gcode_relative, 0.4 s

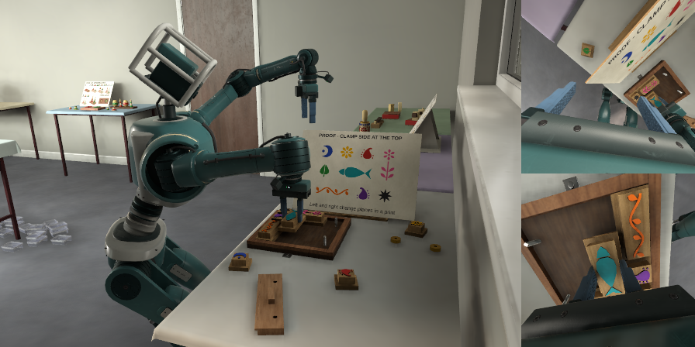R 379 -80 61, 0 -1 -100, -87 49 0, 39. L 503 211 324, 0 0 -100, 0 -100 0, 110. Base. Camera 145 -1306 580, 11 95 -29, 99 -13 -4

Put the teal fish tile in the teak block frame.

T1 G91 G1 X1.9 Y0.5 Z-13.9 A0.0 B0.0 C-0.3 S29.1
